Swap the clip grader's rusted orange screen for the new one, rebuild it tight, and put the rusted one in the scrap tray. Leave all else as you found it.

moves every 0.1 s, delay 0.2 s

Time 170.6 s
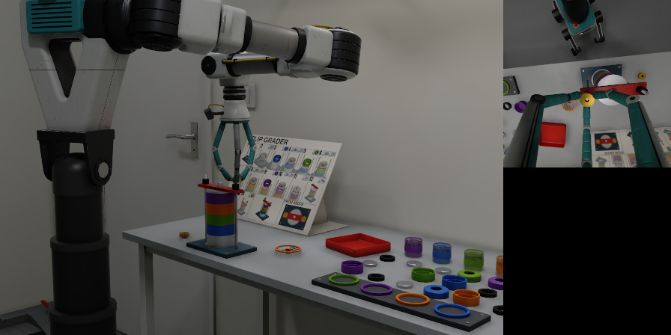C508 R487571680500600500497500600024t500482699i516509699m484508699e541493607

R498501500500569500500
R498500500500569500500e500508496
R498500499501570500500
R498500499501570500500
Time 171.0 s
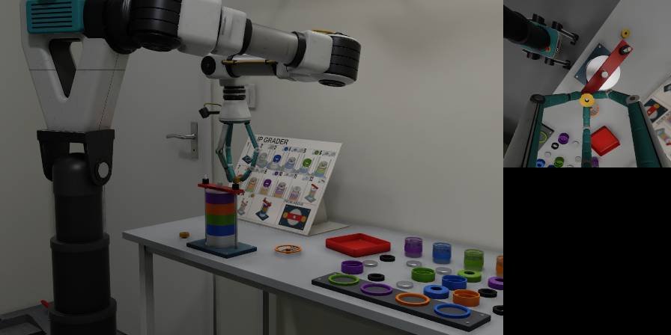C508 R487571680500600500563500578024t500481699i516509699m483508699e540496606

R498501499501566500500
R498501500500547500500e500505497
hold
Ri488492496
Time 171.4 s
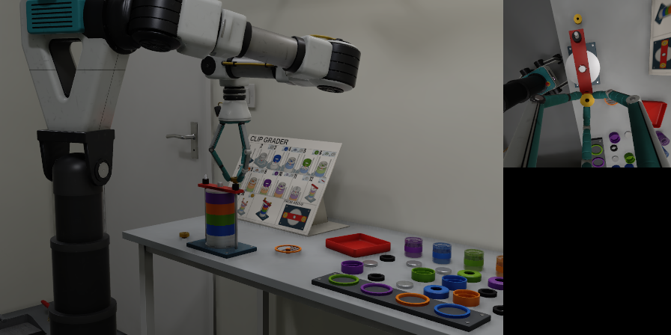C508 R487571680500600500600500498024t500482699i516509699m483509699e540499605

hold
hold
R498500500500499500500t500506498i491494497m510494497
R498500500500494500500t500502499i497498499m503498499
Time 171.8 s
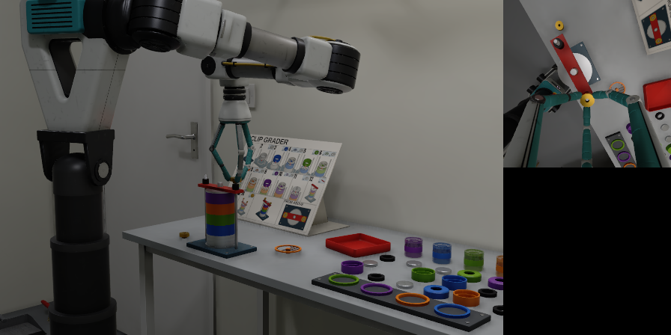C508 R487571680500600500597500476024t500482699i516509699m483509699e540499606

R498500500500476500500t500499500i500501500m499500500
R498500499500457500500t500499500i501501500m499501500
R499500499500441500500t500498500i502500500m499501500
R499499499500434500500t500498500i502500500m499502500e503490498
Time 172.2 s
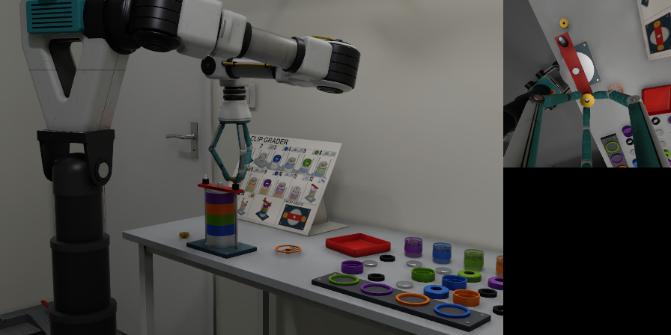C508 R487571680500600500599500484026t500481699i516510699m482509699e540499606

R499498500500432500500t500495500i504501500m497503500
R498498500500431500500i504502500
R498498500500431500500t500496500m497502500
R498499499500431500500e502491499
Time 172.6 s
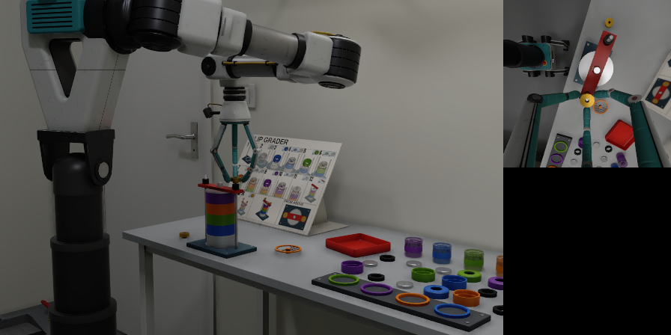C508 R487571680500600500578500562034t500476699i520512699m479512699e540497606

R499499499499432500500t500499501i501501501
R499498499500432499500
R499499500500431500500
R498499500500431500500e502491499
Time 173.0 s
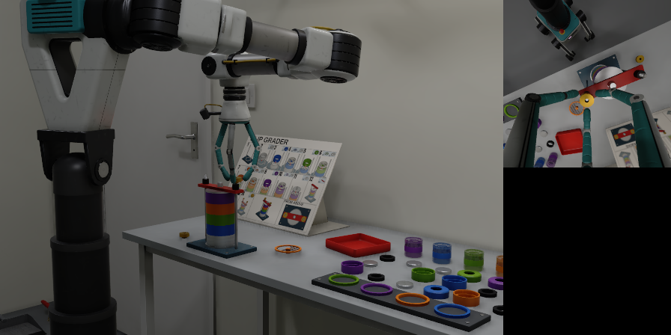C508 R487571680500600500508500600040t500474699i523513699m477513699e541494606

R499499500499431500500
R499498499500431499500
R498498500500431500500
R498498499500431500500
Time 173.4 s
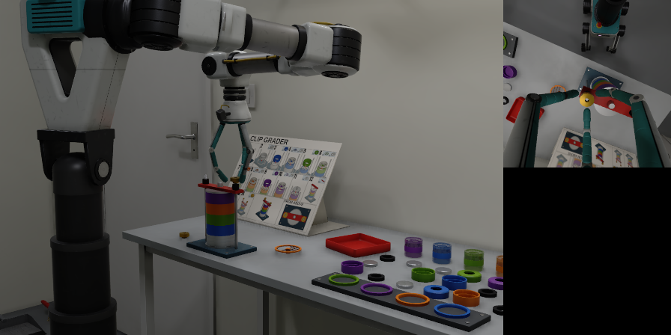C508 R487571680500600500441500581040t500474700i523514700m477513699e541491607

R499499499499432500500e501490501
R499499499499432499500
R499499500500431499500
R498498500500431500500
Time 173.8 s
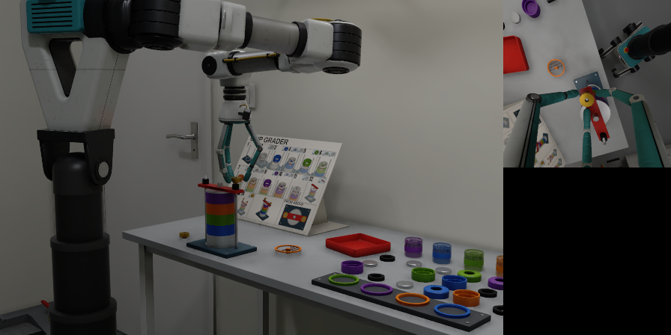C508 R487571680500600500400500503040t500474700i523514700m477513699e541489607

R498498500500431500500
R499498500500431500500
R498499500500431500500e502492498
R498499499500431500500
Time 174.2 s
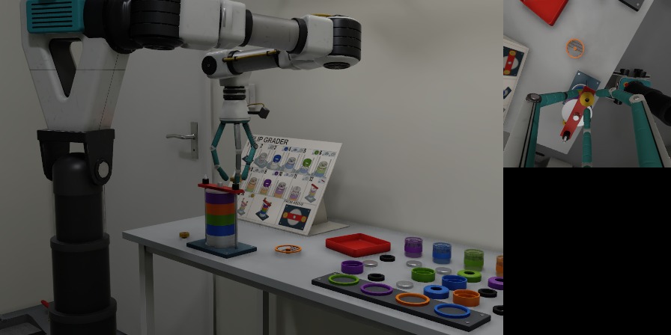C508 R487571680500600500430500429040t500474700i523514700m477513699e541486608

R498499499500432500500
R498498499500435500500
R499499499500454500500
hold
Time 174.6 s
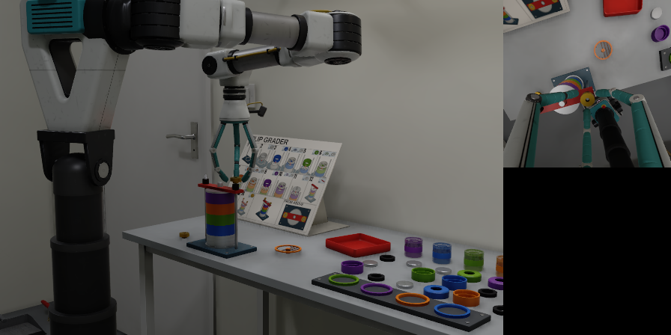C508 R486571680500600500503500400040t500474700i523514700m477513699e541484608

R499499500500492499500
hold
hold
hold
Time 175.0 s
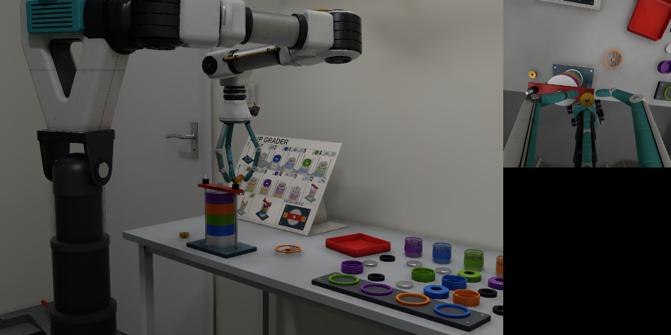C508 R487571680500600500533500406040t500474700i523514700m477513699e541483608

Rt500506500i495497500m504498501
Rt500511500i490494500m509495501
Rt500504499i495497499m505498499
Rt500508497i489494496m511494496
Rt500510497i487492495m512493495
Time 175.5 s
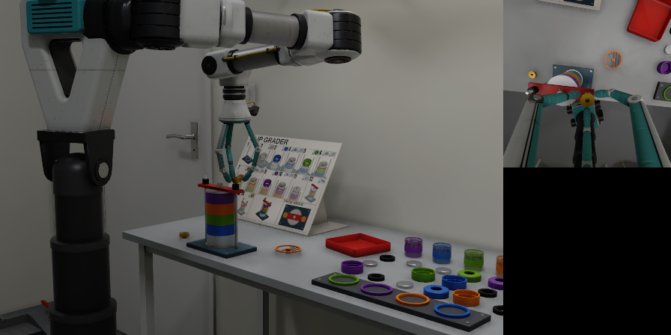C508 R487571680501600500533500406034t500477700i520512700m479512700e541483608

Rm512493496
R498498499500512500500
R498499499500534500500i487492496m512493496e502500496
R498499499500554500500t500509497m512493496
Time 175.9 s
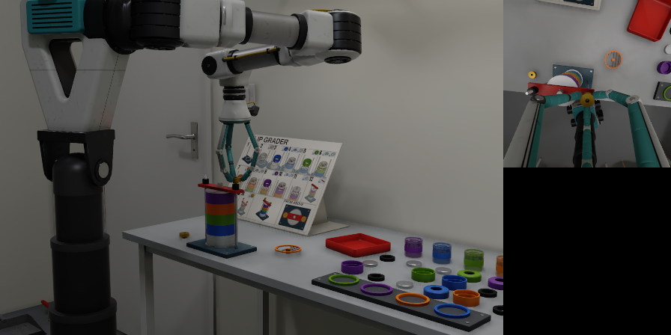C508 R487571680501600500533500406025t500482699i516510699m483510699e541483608

R499499499500564500500i485493495
R498499499500568500500i485494495m512492496
R498499499500569500500t500510497e501507496
R498499499501569500500
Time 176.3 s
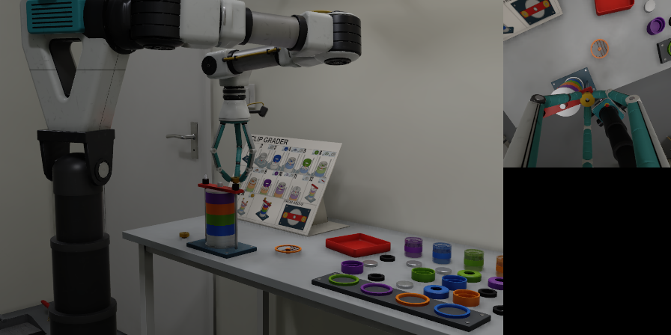C508 R487571680500600500474500404024t500482699i517509699m484510699e541484608

R498499499501569500500
R498499499500568500500e501506496
R498499500500569500500
R498499500500569500500
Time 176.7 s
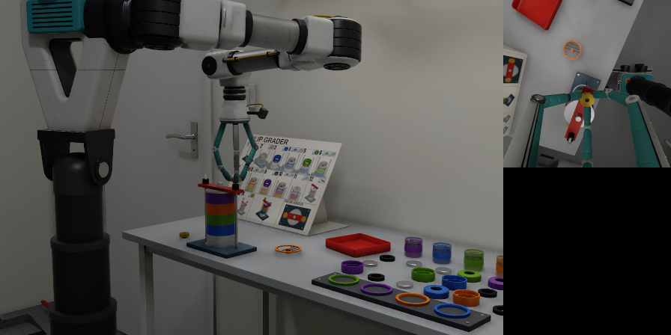C508 R487571680500600500417500444024t500482699i517509699m484510699e541487607

R498499500500569500500e501506496
R498499500501569500500
R498499500501569500500
R498499500500569500500
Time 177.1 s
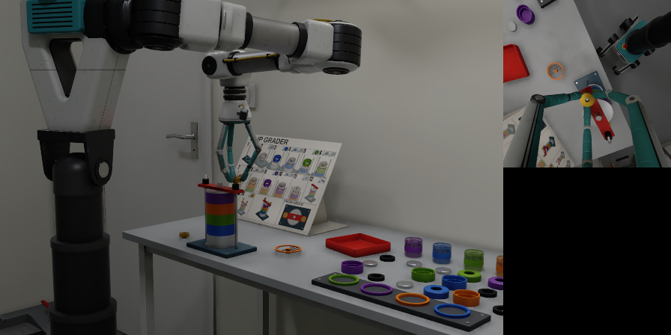C508 R487571680500600500405500532024t500482699i516509699m484510699e541489607

R498499500500569500500e500506497
R498499500500569500500i485495495m512491496
R498499500501569500500
R498499500501568500500
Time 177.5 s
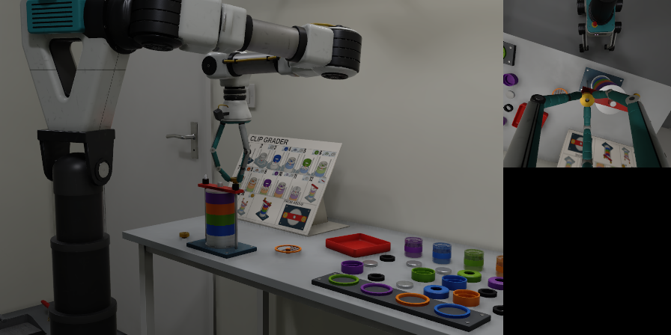C508 R487571680500600500458500591024t500482699i516509699m484510699e541492607

R499499500501568500500e500505497
R499499500500569500500t500507498i491496497m509495497
R499499500500569500500
R499499500500569500500
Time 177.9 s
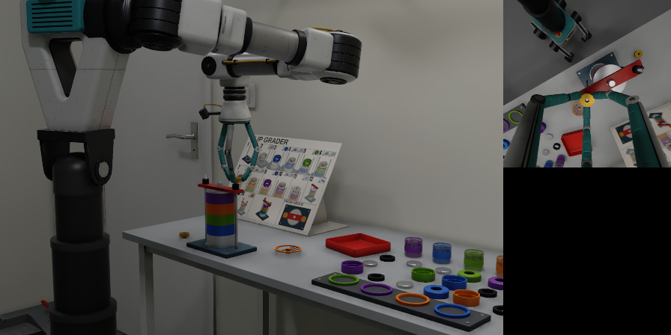C508 R486571680500600500537500593024t500482699i515510699m483509699e541494606

R499499500500569500500
R499499500500569500500e499508497
R499499500500569499500
R498499500500557499500
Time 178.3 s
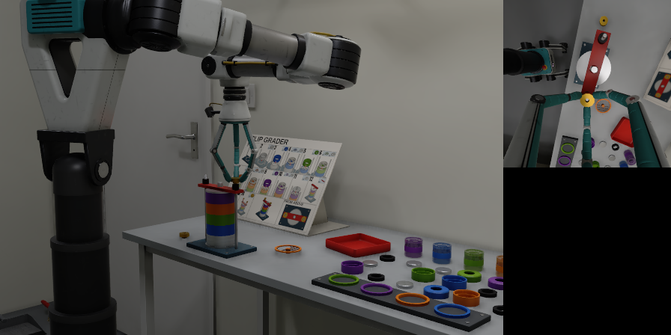C508 R486571680500600500593500537025t500482699i516510699m483509699e540497606

R498499499501535499500
R499499499501515500500
hold
hold
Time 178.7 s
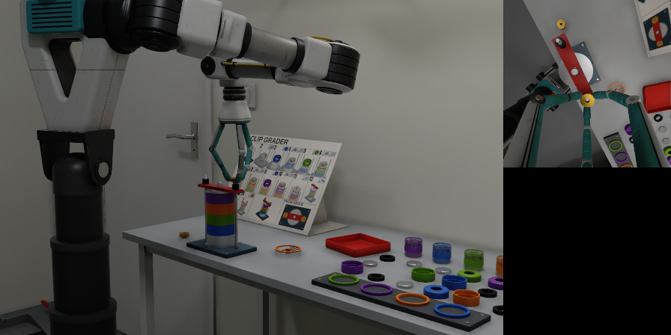C508 R486571680500600500598500480025t500482699i516510699m483510699e539500606

hold
R499499500500499500500t500503499i495498499m505497498
R499499499500494500500t500501500i500500501m501500500
R499499500500476500500t500499500i501501500m499501500
R498499499500457499500t500498500i501501500m499501500e502492500
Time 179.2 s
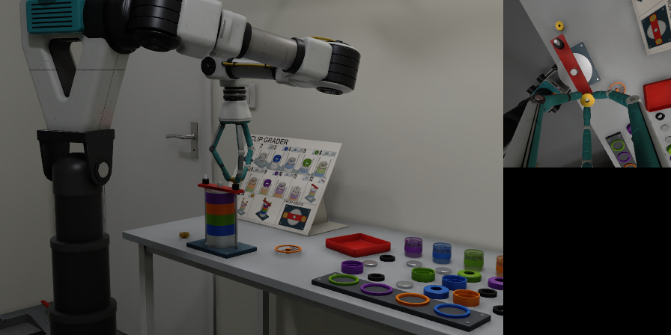C508 R486571680500600500597500477025t500482699i516510699m483510699e540500605

R498499500500441499500t500498500i502501499m498501500
R498498499500435500500t500498500i503501500m498501500
R499498500499432500500t500495500i504502500m496502500
R499499499499432500500i504502500m497502500e502490500
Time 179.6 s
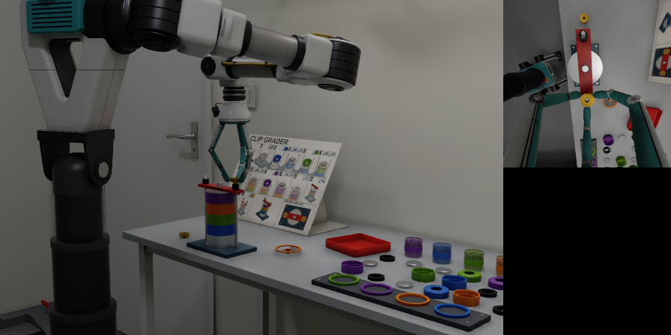C508 R486571680500600500596499527030t500479699i518511699m481511700e540498606

R499499500500431500500t500497500i503501500
R498499500500431500500
R498499499500431500500
R498499499500431500500
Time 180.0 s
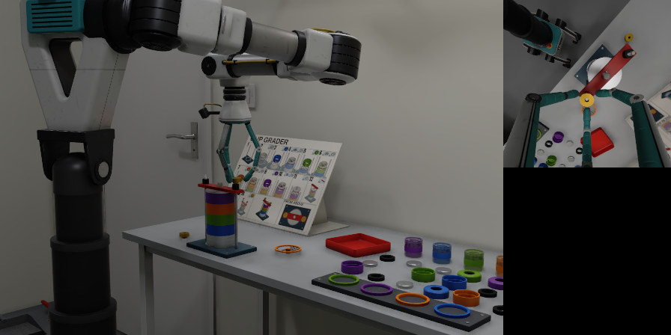C508 R487571680500600500547500588039t500474699i523513699m478513700e540495606

R498499499499431500500e502490500
R499499500500431499500
R499498500500432499500
R498499500500432500500
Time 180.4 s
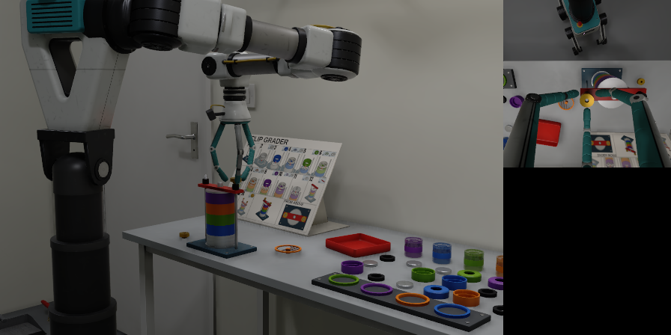C508 R486571680500600500478500597039t500474699i523513699m477513700e541493606

R498499500499431500500
R499499500499431500500e501491501
R499499499500431500500
R499498499500431500500
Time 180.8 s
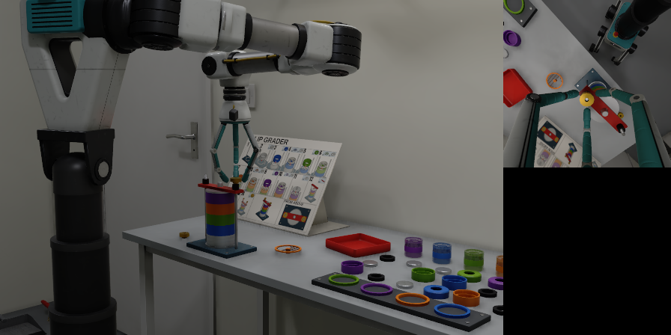C508 R486571680500600500409500542039t500474699i523513699m477513700e541490607

R498499499500431500500
R498499500500431500500e501492500
R498499500500432500500
R499498500500432499500
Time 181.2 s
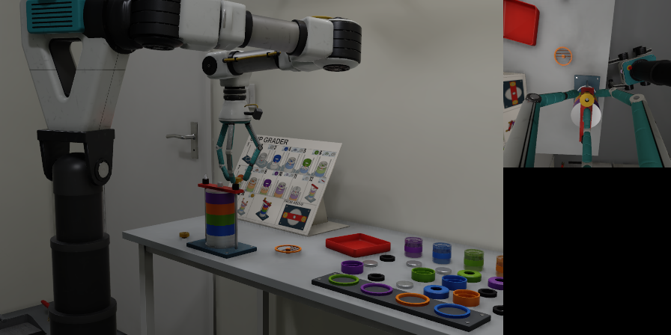C508 R487571680500600500407500463039t500474699i523513699m477513700e541488607

R499498499500431499500
R498499499500431500500
R498499500500431500500e501493499
R498499500500435500500
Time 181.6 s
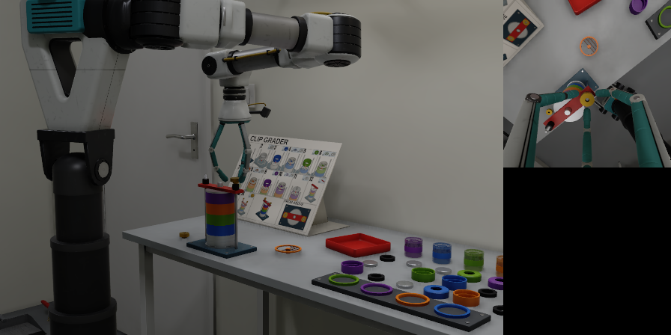C508 R487571680501600500463500407039t500474699i523513699m477513700e541485608

R499499500500454500500
hold
R499499499500492500500
hold
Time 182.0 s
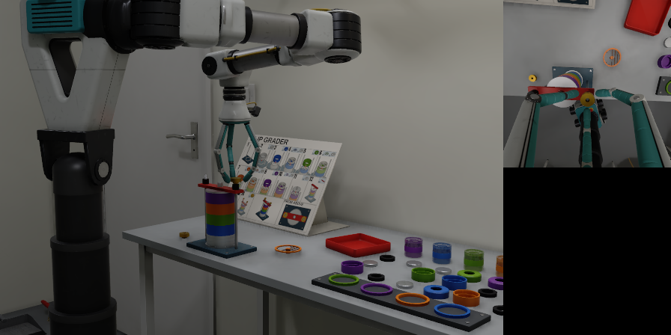C508 R486571680500600500530500405039t500474699i523513699m477513700e541483608

hold
hold
Rt500505500i495497500m505497500
Rt500510500i491495500m509495500
Rt500503500i495497499m505497499
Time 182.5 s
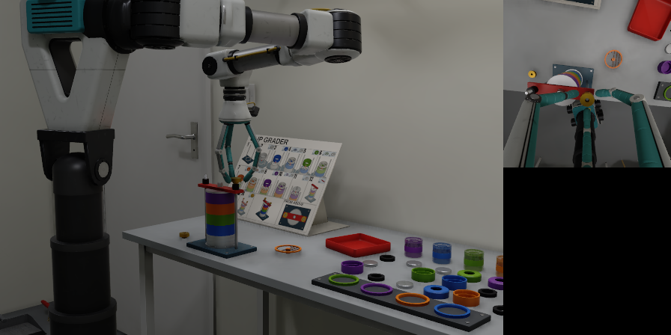C508 R487571680500600500533500406039t500474699i523513699m477513700e541483608

Rt500500501i499500500m501499500
Rt500503499i496497499m505497498
Rt500508498i490494497m511494497
Rt500512496i485491495m515492495
Ri486492495
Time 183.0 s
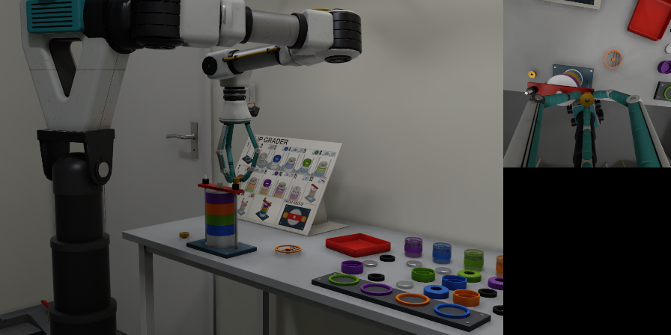C508 R487571680500600500533500406027t500480700i517510699m483510700e541483608

R498498500500512500500
R498498500500534500500t500510497
R498499500500554500500m514492495e500503499
R499499500500564500500
R499499499500567499500
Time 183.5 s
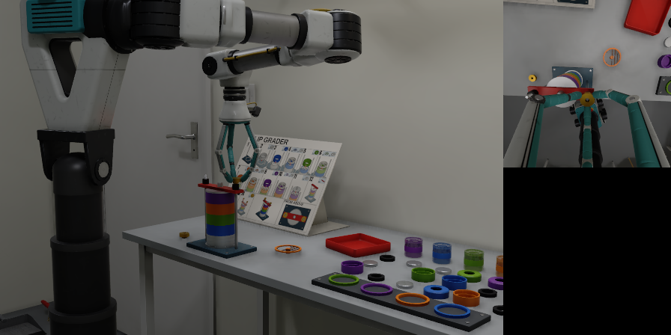C508 R487571680500600500526500404024t500482699i517509699m484510699e541484608

R499499499500569499500i485494495m513490495
R498498499500569499500
R498499499501569500500e501505496
R498499499501569500500
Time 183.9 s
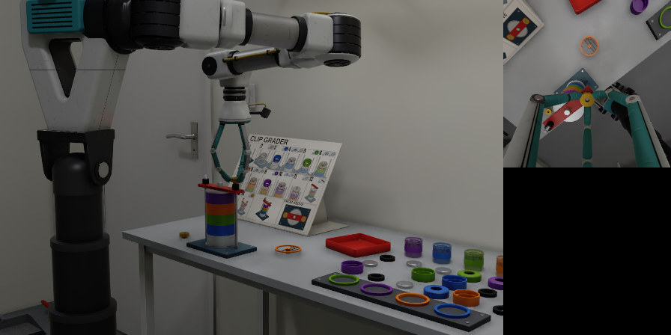C508 R487571680500600500446500416024t500482699i517509699m485510699e541486608

R498499500501569500500
R498498500500569500500
R498499500500569500500
R498499500500569500500e500507497
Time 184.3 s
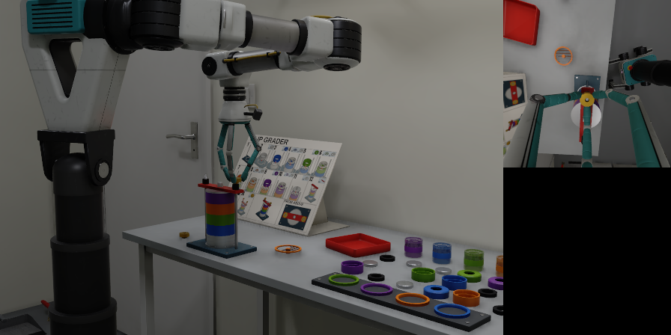C508 R487571680500600500402500482024t500481699i516509699m484509699e541488607

R498499499500569500500
R498498499500569500500
R498499499501569500500e501506495
R498499500501569500500
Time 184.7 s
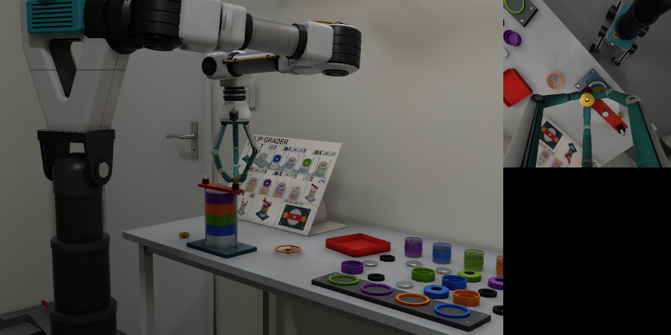C508 R487571680500600500419500559024t500481699i516509699m484509699e541490607

R498499500500568500500
R498498500500568500500
R498498500500569500500e500506497
R498499500500569500500
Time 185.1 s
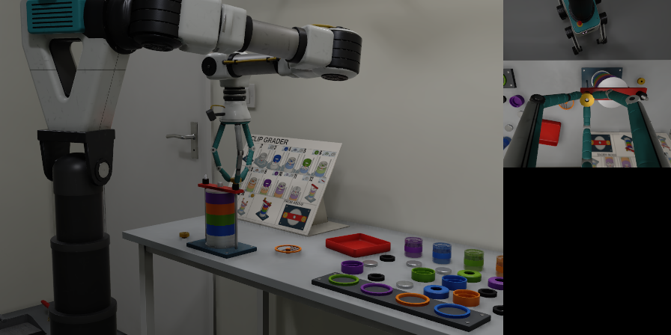C508 R487571680500600500478500597024t500481699i516509699m484509699e541493606

R498499500500569500500
R498499500500569500500
R498499500501569499500e500507496
R498499500501569499500
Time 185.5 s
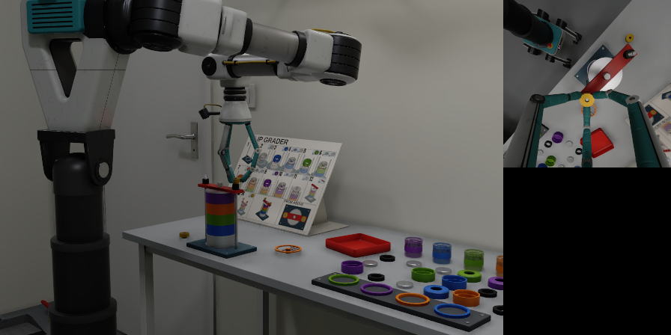C508 R487571680500600500563500577024t500481699i516509699m484509699e540496606

R498498500500569499500
R498499500500557500500
R498499500500535500500
hold
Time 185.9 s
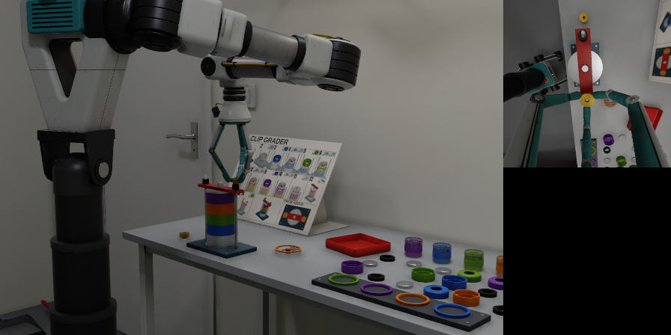C508 R487571680501600500600499507024t500482699i516510699m484509699e540499606

Rt500508498i486493495
hold
hold
R499498500500499500500t500504499i493496498m507495498
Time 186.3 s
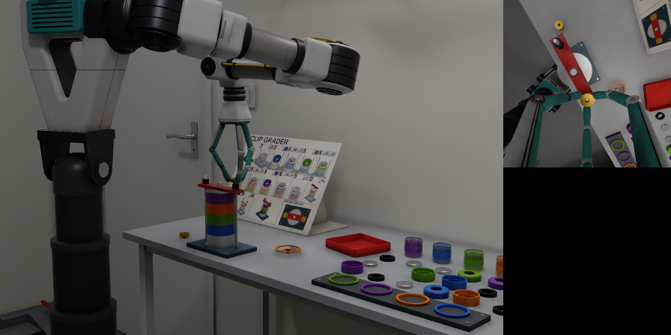C508 R487571680500600500597500476024t500482699i516510699m484509699e539500606

R498498500500494500500t500501500i500500501m500500501
R498499500500477500500t500499500i501501500m499501500
R498499499500457500500t500498500i501501500m499501500e504492496
R499499499500441500500t500498500i502500499m499501499
R499499499500434500500t500497500i502500500m499501500
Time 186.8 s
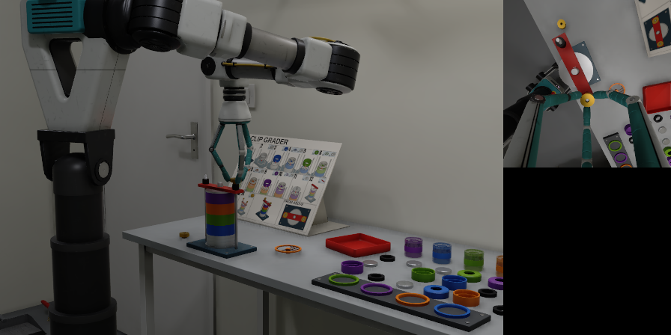C508 R486571680500600500598500480027t500481699i517511700m482510700e539500606

R499499500500432500500t500495500i505502500m496503500
R499499499500432500500e502491499
R499498500500432500500
R498499500500431500500t500499500i501500500
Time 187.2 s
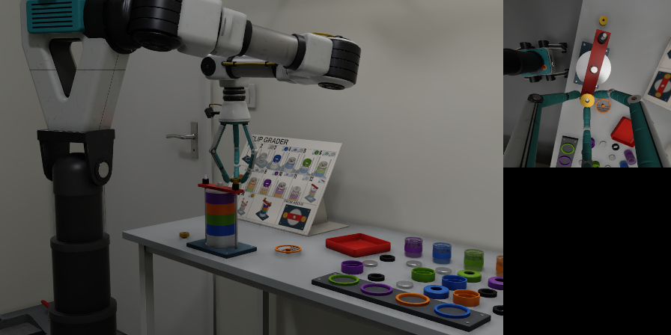C508 R486571680500600500584500554033t500477699i520512699m480511700e540497606

R498499499499431500500e502491500
R499499499499431500500
R499499500499431500500
R499499500500431500500
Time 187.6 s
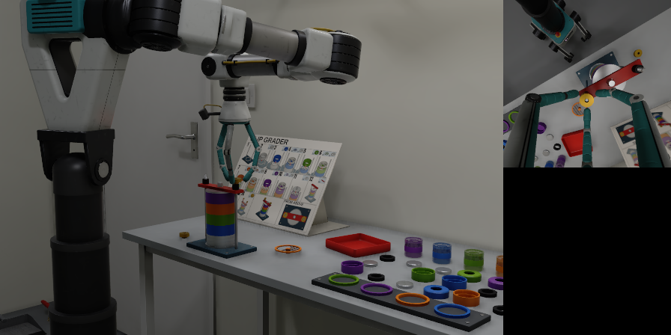C508 R486571680500600500518500598040t500474699i523513699m477513700e541494606

R498499500500431500500e502491499
R498499499500432500500
R498498499500432500500
R498499499500431500500
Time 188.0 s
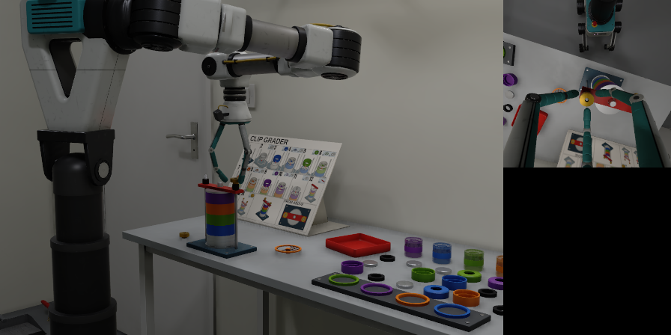C508 R487571680500600500449500586040t500474699i523513699m477513700e541492607

R499499499500431499500e501492500
R499499500500431499500
R499498500500431500500
R498499500500431500500
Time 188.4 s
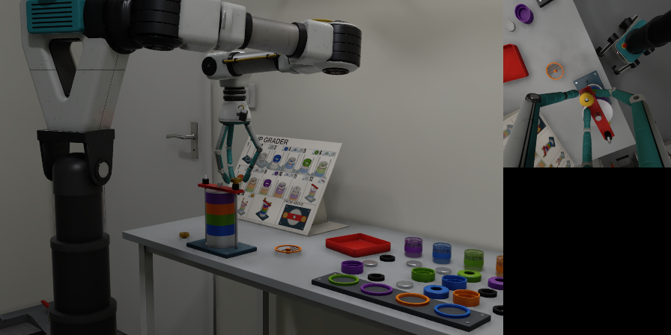C508 R486571680500600500401500513040t500474699i523513699m477513700e541489607

R499499499500431500500e501492499
R499499499500432499500
R499498500500432500500
R498499500499431500500
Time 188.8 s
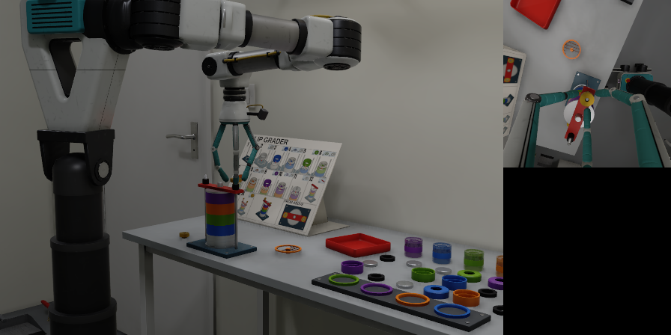C508 R486571680500600500417500445040t500474699i523513699m477513700e541487607

R498499500500431500500
R498499500500435500500e500493501
R498499499500454500500
hold
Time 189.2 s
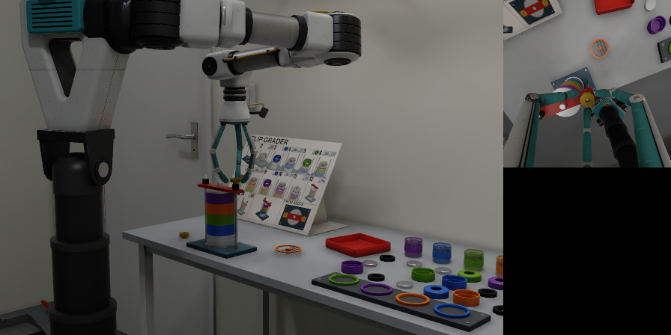C508 R487571680500600500493500400040t500474699i523513699m477513700e541484608

R499498499500492500500
hold
R499499500
hold
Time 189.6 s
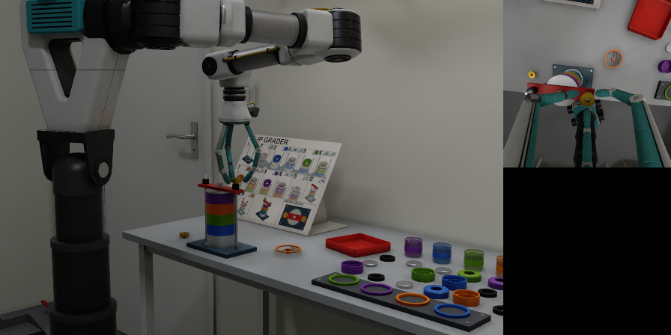C508 R486571680500600500532500405040t500474699i523513699m477513700e541483608

Rt500505500i495497500m505497499
Rt500510500i491495500
Rt500509500i496497500m505497500
Rt500504500i496497500m504498500
R498499499t500498500i500500499m504498500
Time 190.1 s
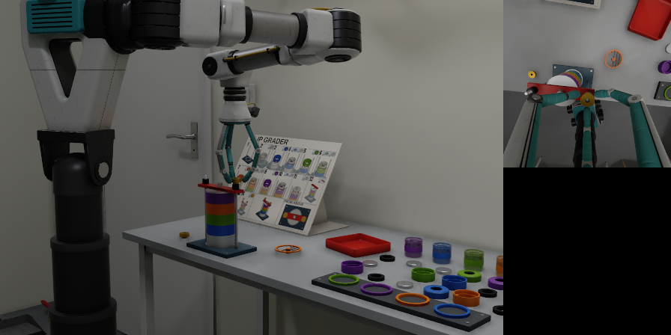C508 R487571680500600500533500406030t500479699i518511700m481511699e541483608

Rt500503499i495497499m503498499
Rt500509498i490494497m508495497
Rt500510497i489493496
R498499499500512500500m509495497
R498499499500533500500
R498499499500553499500
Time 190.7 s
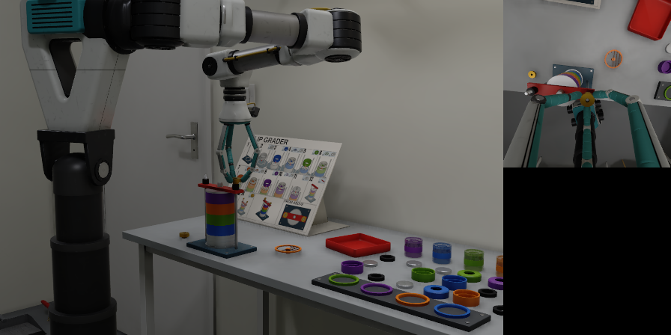C508 R487571680500600500533500406025t500482699i517510700m483510699e541483608

R499499499500564499500i488495497m507494497
R499499499500568499500e501504497
R499499499501569500500t500509498i487495496m507493497
R498499499501569500500m508493497
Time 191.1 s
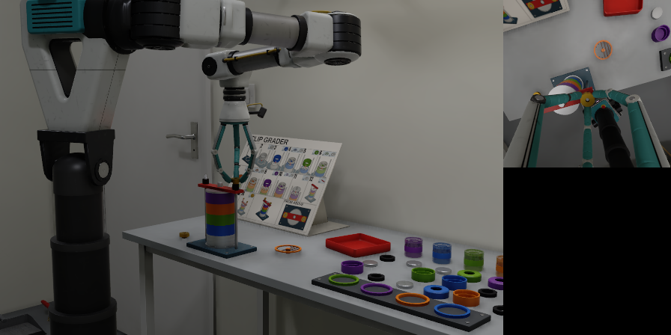C508 R486571680500600500484500401025t500482699i517509699m484510699e541485608

R498499499501569500500
R498499500500569500500t500510497
R498499500500569500500e500505498
R498499500500569500500i488494496m510493497
